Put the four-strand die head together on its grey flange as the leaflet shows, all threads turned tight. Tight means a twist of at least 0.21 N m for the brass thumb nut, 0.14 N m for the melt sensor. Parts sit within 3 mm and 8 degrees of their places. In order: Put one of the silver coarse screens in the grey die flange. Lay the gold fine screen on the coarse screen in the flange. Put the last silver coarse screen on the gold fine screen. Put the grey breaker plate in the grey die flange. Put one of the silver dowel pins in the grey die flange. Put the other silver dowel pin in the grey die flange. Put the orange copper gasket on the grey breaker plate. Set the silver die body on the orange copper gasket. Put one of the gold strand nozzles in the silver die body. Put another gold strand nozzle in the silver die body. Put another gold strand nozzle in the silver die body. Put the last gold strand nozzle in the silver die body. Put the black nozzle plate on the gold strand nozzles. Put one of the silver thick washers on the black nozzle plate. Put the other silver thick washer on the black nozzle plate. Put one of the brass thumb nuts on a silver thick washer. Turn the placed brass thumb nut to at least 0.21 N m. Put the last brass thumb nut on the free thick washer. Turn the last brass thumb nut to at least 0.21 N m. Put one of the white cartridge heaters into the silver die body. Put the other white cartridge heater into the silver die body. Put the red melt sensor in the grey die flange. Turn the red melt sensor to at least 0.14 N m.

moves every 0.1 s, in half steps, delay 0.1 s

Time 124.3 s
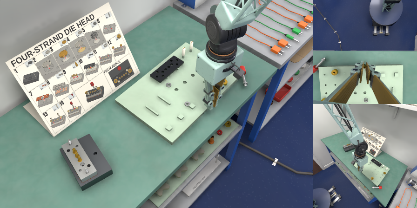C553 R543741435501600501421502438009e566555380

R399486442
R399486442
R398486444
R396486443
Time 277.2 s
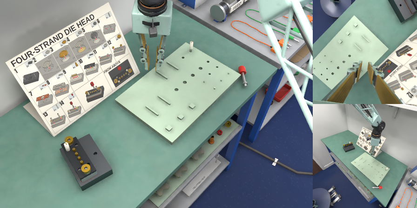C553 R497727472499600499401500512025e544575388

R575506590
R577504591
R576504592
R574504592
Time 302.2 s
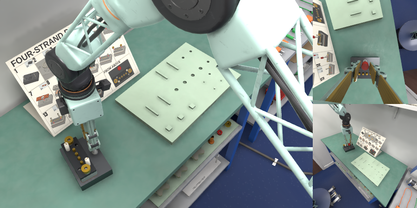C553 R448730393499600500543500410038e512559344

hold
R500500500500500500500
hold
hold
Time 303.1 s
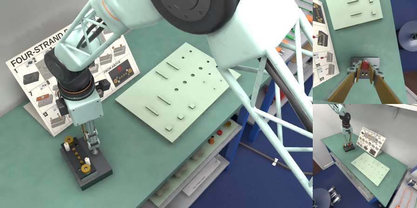C553 R448730392500600500542500409026e512559344

R500500500500586500500
R500500500500584500500
R500500500500584500500
R500500500500586500500
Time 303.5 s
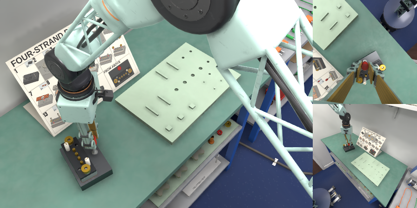C553 R448730392500600500484500401026e512559344

R500500500500586500500
R500500500500584500500
R498500499500584500500
R498500499500584500500
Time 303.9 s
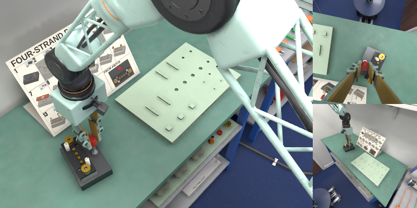C553 R448730392500600500430500429026e512559344

R498500499500584500500
R500500500500586500500
R500500500500586500500
R498500499500584500500
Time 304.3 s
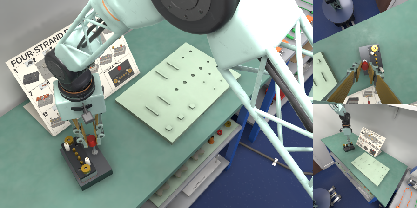C553 R448730392500600500401500483026e512559344

R498500499500584500500
R498500499500584500500
R498500499500586500500
R498502499500586500500
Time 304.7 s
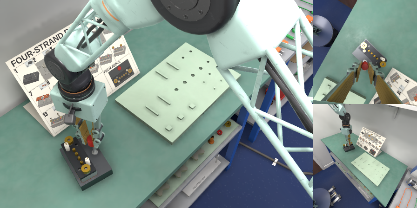C553 R448730392500600500410500543026e512559344

R498502499500584500500
R498502499499584502500
R498502499499584502500
R498502499499586502500
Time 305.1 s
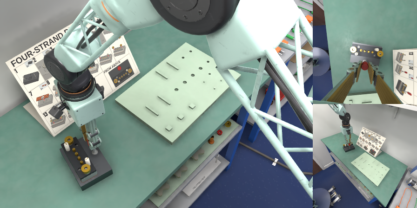C553 R448730392500600500451500587026e512559344

R498502499500586500500
R498502499500586500500
R498502499499584502500
R498502499499578502500
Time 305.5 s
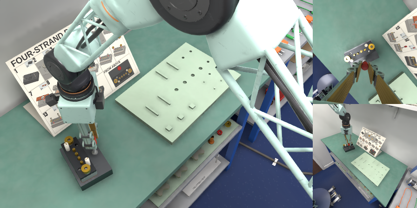C553 R448730392501600500510500599026e512559344

R498502499500550500500
R498502499500520500500
hold
hold
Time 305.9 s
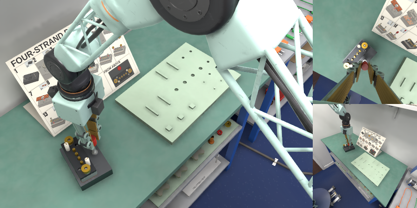C553 R448730392500600500540500592026e512559344

R498502499500500500510
R498502499499500502508
hold
R502500501500498500500
R500498500500492500500
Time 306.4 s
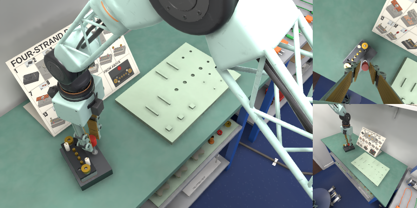C553 R448730392500600500540500592035e512559344

R500500500500466500500
R500500500500436500500
R500500500500418500500
R500500500500414500500
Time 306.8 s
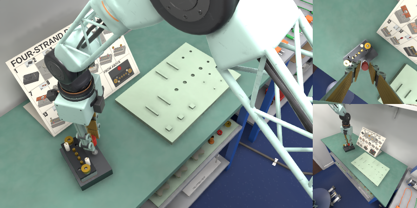C553 R448730392500600500518500598035e512559344

R500500500500414500500
R500500500500414500500
R500500500500416500500
R500500500500416500500
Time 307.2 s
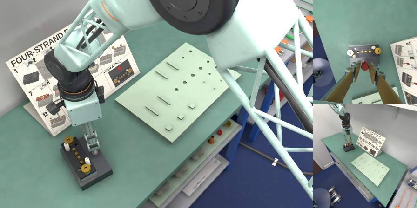C553 R448730392500600500457500590035e512559344

R500500500500414500500
R500500500500414500500
R500500500500416500500
R500500500500416500500
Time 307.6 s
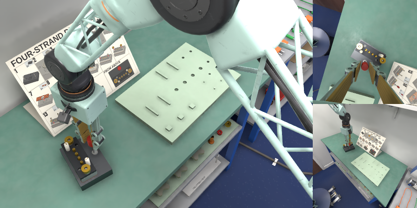C553 R448730392500600500413500549035e512559344

R500500500500416500500
R500500500500414500500
R500500500500416500500
R500500500500416500500
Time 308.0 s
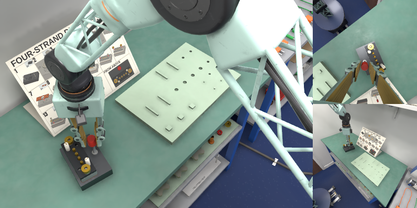C553 R448730392500600500401500489035e512559344

R500500500500416500500
R500500500500416500500
R500500500500416500500
R500500500500414500500
